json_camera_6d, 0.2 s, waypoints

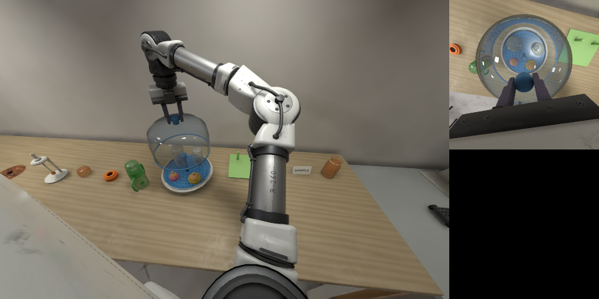R -183 -113 554, 0 75 66, 94 -22 25, 35. Base. Head 26 41. Camera 594, 0 -76 -65
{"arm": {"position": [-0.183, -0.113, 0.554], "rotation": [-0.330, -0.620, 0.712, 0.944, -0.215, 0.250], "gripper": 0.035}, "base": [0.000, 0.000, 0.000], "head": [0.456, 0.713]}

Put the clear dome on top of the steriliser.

{"arm": {"position": [-0.183, -0.105, 0.559], "rotation": [-0.330, -0.620, 0.712, 0.944, -0.215, 0.250], "gripper": 0.028}, "base": [0.000, 0.000, 0.000], "head": [0.456, 0.713]}
